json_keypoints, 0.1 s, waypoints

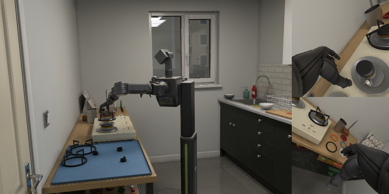R 422 -398 256, -1 0 -100, 97 25 -1, 81, tips 13 -11 103, 18 89 104, 3 90 105, -10 91 102, -23 86 87. L 590 181 188, 15 -8 -98, -99 -9 -14, 45, tips 13 0 104, 12 -79 105, 5 -37 62, -9 -34 56, -18 -33 50. Base. Camera -524 2018 609, 36 -92 -14, -93 -36 -3
{"right": {"points": [423.4, -398.6, 376.1, 373.7, -411.2, 256.5, 471.0, -385.7, 255.7], "thumb": [12.9, -11.0, 103.1], "index": [17.6, 89.2, 103.8], "middle": [3.3, 90.3, 104.7], "ring": [-10.1, 90.6, 102.0], "little": [-23.2, 86.4, 86.5]}, "left": {"points": [571.5, 191.2, 306.5, 557.7, 178.3, 183.6, 621.7, 184.0, 193.0], "thumb": [12.8, -0.2, 104.5], "index": [12.3, -78.9, 105.2], "middle": [5.5, -36.5, 62.0], "ring": [-8.5, -33.8, 55.5], "little": [-18.1, -33.1, 50.0]}, "base": [0.0, 0.0, 0.000]}

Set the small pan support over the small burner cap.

{"right": {"points": [423.4, -398.2, 376.5, 373.6, -410.9, 256.9, 471.0, -385.4, 256.0], "thumb": [12.5, -11.9, 102.8], "middle": [3.4, 89.6, 105.6], "ring": [-10.0, 90.6, 102.0], "little": [-23.8, 88.8, 84.9]}, "left": {"points": [549.8, 278.8, 306.5, 534.9, 266.4, 183.8, 595.8, 284.5, 191.2], "thumb": [12.7, -0.1, 104.4], "index": [12.4, -78.2, 105.2], "middle": [5.5, -37.2, 61.5], "ring": [-8.6, -33.8, 54.8], "little": [-17.9, -33.1, 50.1]}, "base": [-0.2, 0.2, 0.001]}
